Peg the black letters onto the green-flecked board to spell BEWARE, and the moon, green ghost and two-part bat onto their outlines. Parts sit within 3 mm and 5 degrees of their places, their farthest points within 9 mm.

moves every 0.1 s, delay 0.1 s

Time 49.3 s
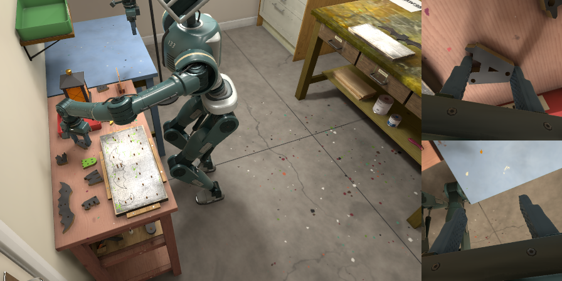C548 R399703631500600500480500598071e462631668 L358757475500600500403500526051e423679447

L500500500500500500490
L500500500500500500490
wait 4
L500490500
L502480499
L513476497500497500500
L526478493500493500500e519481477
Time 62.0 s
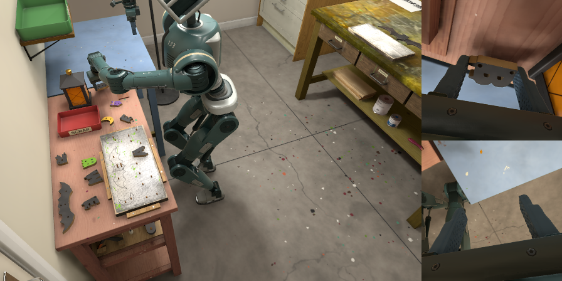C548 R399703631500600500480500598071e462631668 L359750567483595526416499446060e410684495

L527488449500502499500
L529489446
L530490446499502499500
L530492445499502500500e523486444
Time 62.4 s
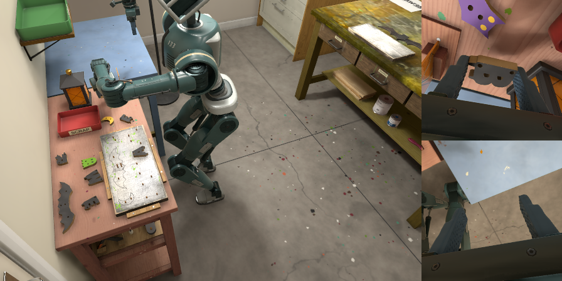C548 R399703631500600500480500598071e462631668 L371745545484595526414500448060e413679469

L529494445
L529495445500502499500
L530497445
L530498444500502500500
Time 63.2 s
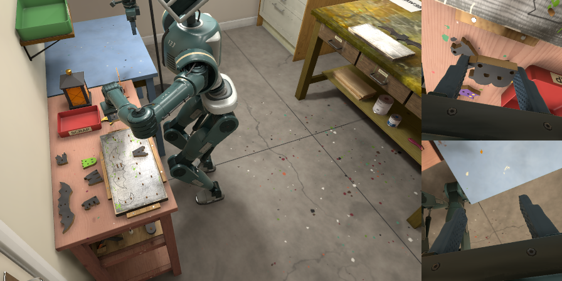C548 R399703631500600500480500598071e462630668 L397742498485595527412500453060e446674426

L530501445500502500500e564501476
L530500445
L530501445500502499500
L530501445
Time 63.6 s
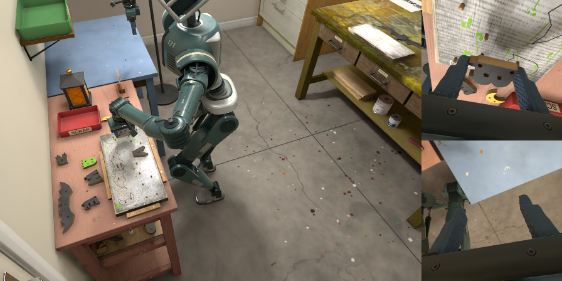C548 R399703631500600500480500598071e462630668 L410742474485595528411499455060e473674416

L529502445499502500500
L529502445
L529502445500502500500
L529504446
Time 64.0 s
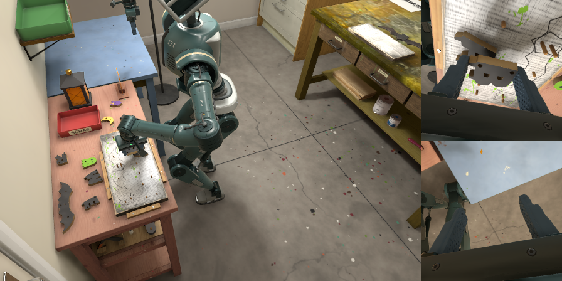C548 R399703631500600500480500598071e462630668 L421742454486595528410499457060e499676415

L530505446500502499500e534504511
L529505446499502499500e528504509
L529506446499502500500e523503509
L528507447e517502507
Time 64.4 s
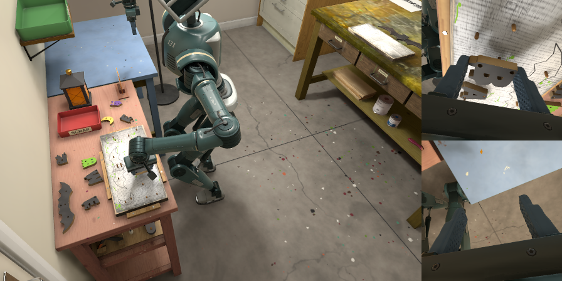C548 R399703631500600500480500598071e462630668 L436744427487595529408500460060e514677420

L526507452500502500500
L520506463
L513504475
L506502488
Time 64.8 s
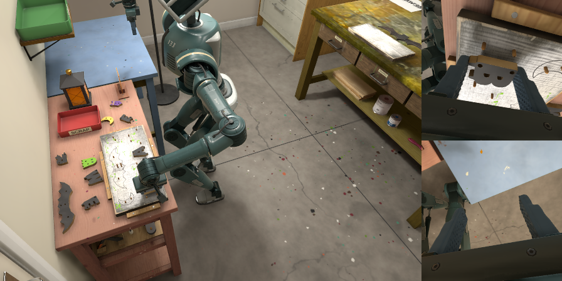C548 R399703631500600500480500598071e462630668 L446747409488595529408500462060e519677422

L502500497
hold
hold
L498501501
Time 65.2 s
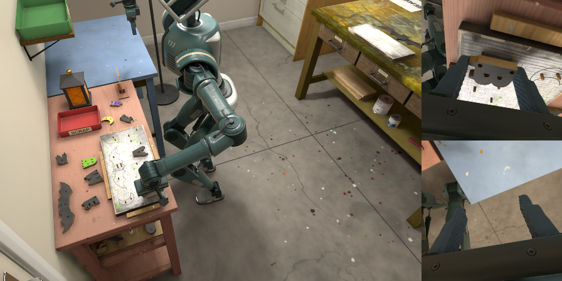C548 R399703631500600500480500598071e462630668 L447747407488595529408500462060e519677422

hold
L498501501
L499501501
L500503501
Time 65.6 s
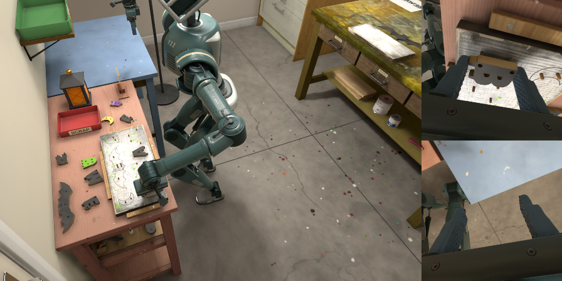C548 R399703631500600500480500598071e462630668 L446748407488595529408500462060e519677421

L500506500
L500510500
L500512500
L500514500
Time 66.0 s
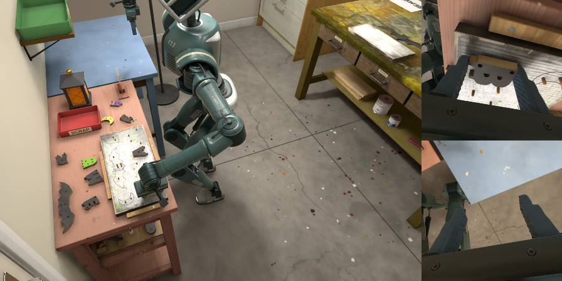C548 R399703631500600500480500598071e462630668 L446750407488595529408500462060e518677421

L500515500
L500516500500500500500
L500515500
L500509500
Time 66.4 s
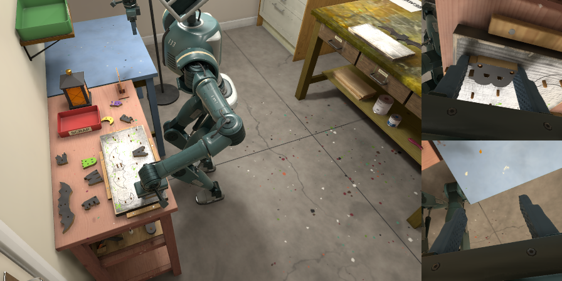C548 R399703632500600500480500598071e462630668 L446751407488595529408500461060e517677421

L500504500
L500503500
hold
hold
L500503500500500500510
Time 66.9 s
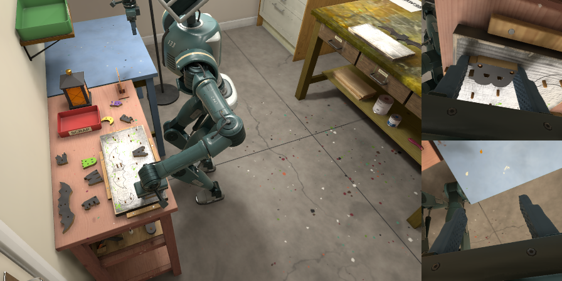C548 R399703631500600500480500598071e462630668 L446751407488595529408500462060e518677421

hold
hold
L501502500
L501500500
L501490500
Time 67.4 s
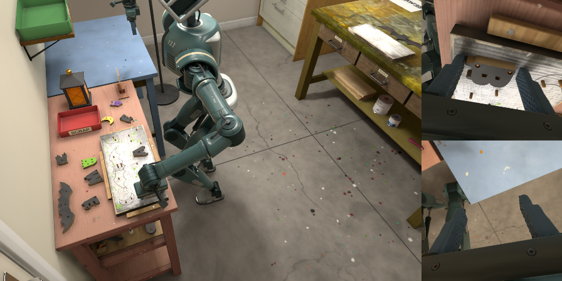C548 R399703631500600500480500598071e462630668 L446751407488595529408500462070e517677421

L499479500500499499477e504503502
L488479499500490496500
L476486498499480493500
L467490497498473491500
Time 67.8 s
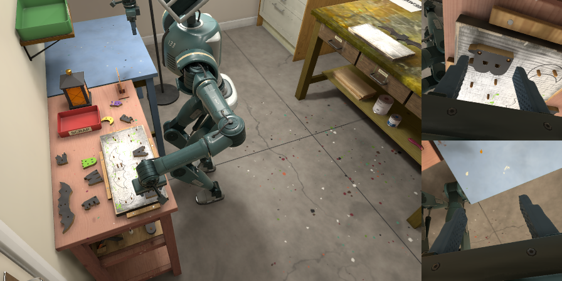C548 R399703631500600500480500598071e462630668 L444745407489595528410503456056e517677421

L463491496498468490500
L461493496498466490500
L461496496498466491500
L461498496498465492500
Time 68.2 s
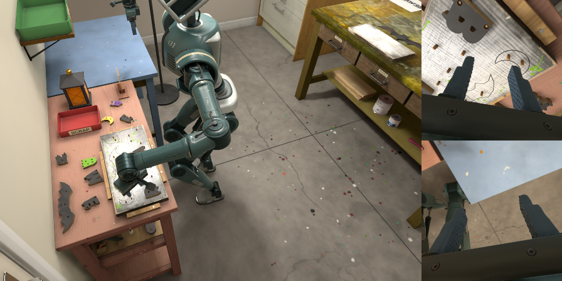C548 R399703631500600500480500598071e462630668 L429741405492597521440512421047e504676416

L462500495497465492500
L461501496496465493500
Re499500500 L461503496496465494500e458495501
L461508496496465495500
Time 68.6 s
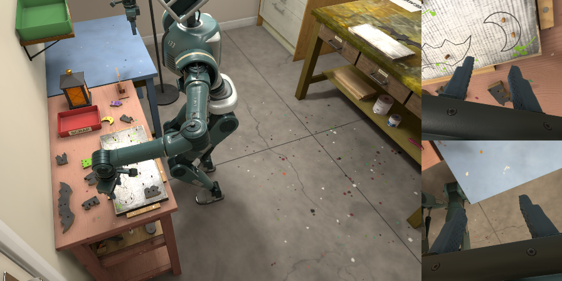C548 R399703631500600500480500598071e462630668 L412741403495599513489512401047e486675414

L461512495496465495500
L464518496496467496500
L467520496496470497500
L475518497496477498500
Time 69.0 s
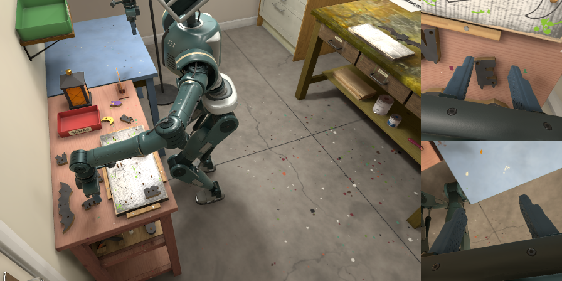C548 R399703631500600500480500598071e462630668 L395746401498600505540505408047e467675417

L484513499497485499500
L492506499498493500500
L498502499
L500500500500500500500
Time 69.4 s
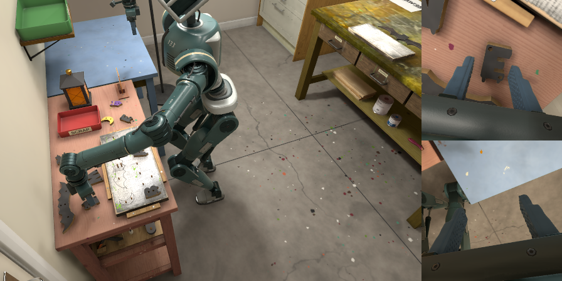C548 R399703631500600500480500598071e462630668 L387751400500600500561500421047e457677420

hold
L500500500
L500501500
L501507499
L502512498
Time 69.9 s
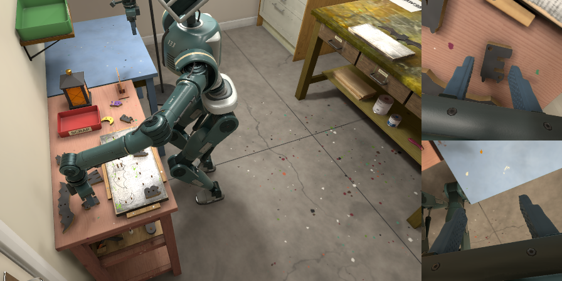C548 R399703631500600500480500598071e462630668 L387752400500600500561500421047e457677420

L502514499
L501512500
L500507500
hold
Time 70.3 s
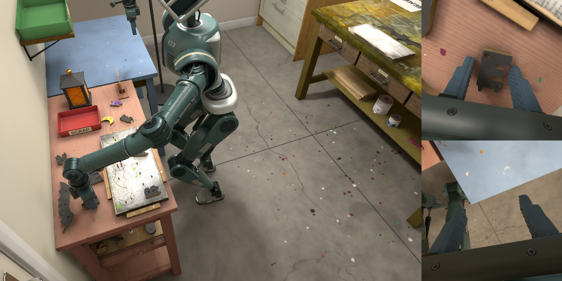C548 R399703631500600500480500598071e462630668 L388757400500600500561500421047e456679421

hold
L500500500500500500460
L500500500500500500460
L500500500500500500460
L500500500500500500462
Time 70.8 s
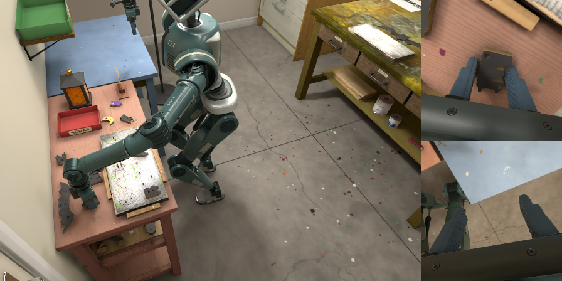C548 R399703631500600500480500598071e462630668 L388758400500600500561500421034e456679421

hold
hold
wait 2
L500491500
L501482500500502500500
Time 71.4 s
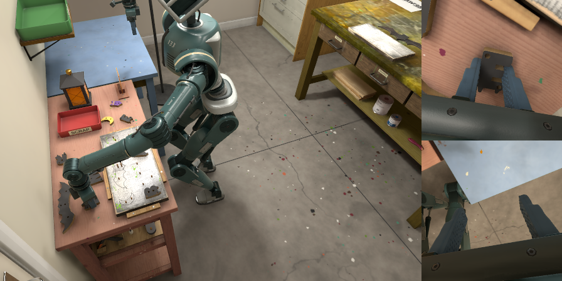C548 R399703631500600500480500598071e462630668 L388758400500600500561500421029e456680421

L507480503500513500500
L513484505500525500500
L517486506500532500500
L519486508500535500500
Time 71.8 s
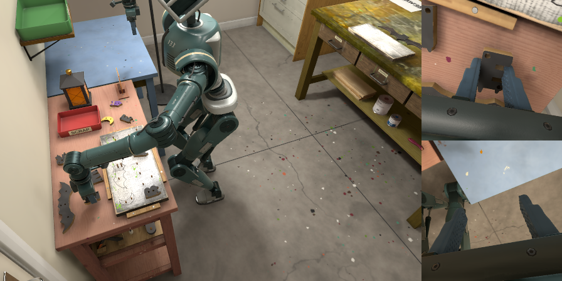C548 R399703631500600500480500598071e462630668 L392749401500600500539500408029e461676419

L520488508500537500500
L519490508500537500500e523494494
L519492508500537500500e521495496
L519493508500537500500
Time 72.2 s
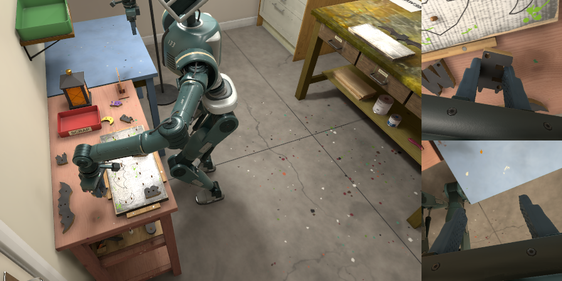C548 R399703631500600500480500598071e462630668 L400744405499600500485500401029e472674416

L519496508500536499500
L519497508500536500500
L519499508500537500500
L519500507499537500500
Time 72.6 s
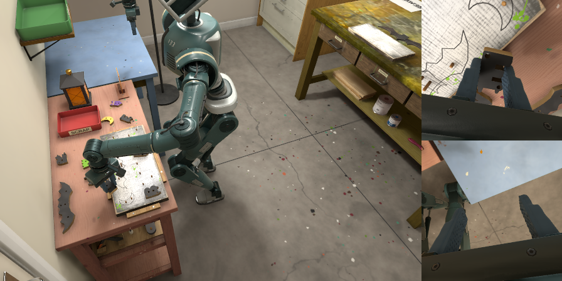C548 R399703631500600500480500598071e461630668 L407743408500600500441500419029e481674415

L519501508499537499500
L519500508500537499500
L519500508500536500500
L519500508500536500500
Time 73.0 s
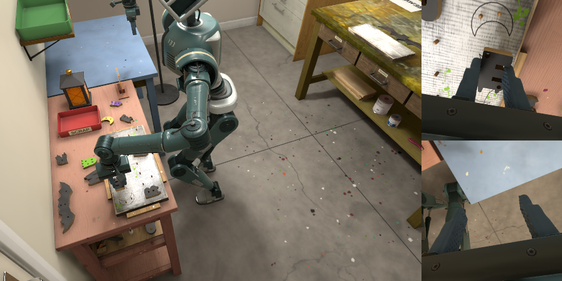C548 R399703631500600500480500598071e461630668 L417743412500600500405500470029e489674415

L519501508500537500500
L518502507500537499500
L518503508500537499500e517503503
L519504508500537500500e519504503
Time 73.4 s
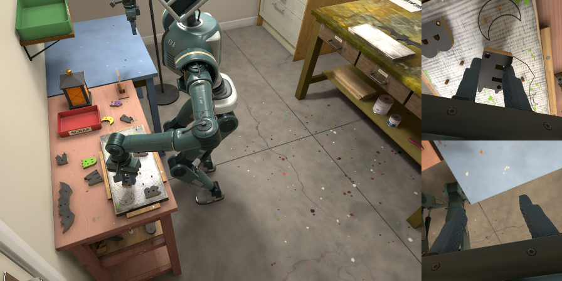C548 R399703631500600500480500598071e461630668 L425743415501600499403501525029e497675415

L519505508500537500500e519503505
L518506508500536500500e517502505
L518507508500536499500e517502505
L518507508500535499500e516502506
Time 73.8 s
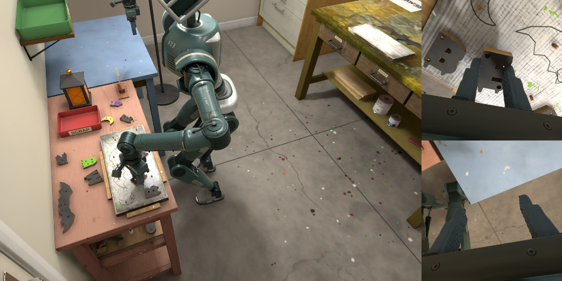C548 R399703631500600500480500598071e462631668 L432745419500600499426500567029e505676417

L514506506500528500500
L510505504500520500500
L506504503500511499500
hold
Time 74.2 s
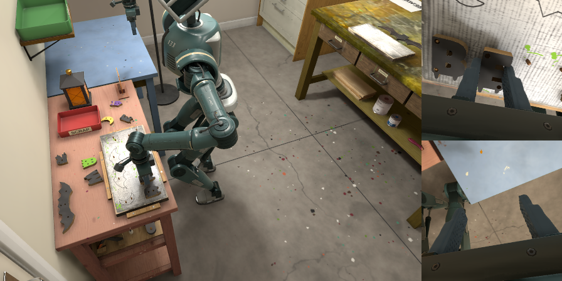C548 R399703631500600500480500598071e462630668 L439748422501600500462501592029e511676418

hold
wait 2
L501500501499500500500
L501503501
L501507501
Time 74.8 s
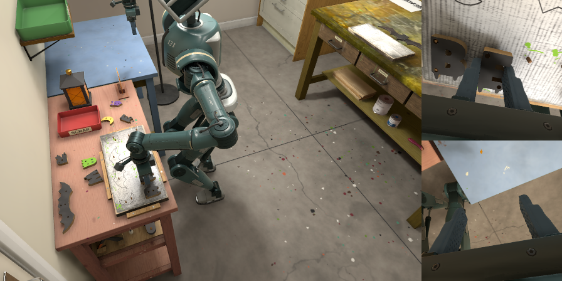C548 R399703631500600500480500598071e462630668 L439748422501600499463501593029e511676419

L500510500
L500512500
L500514500
L500515500
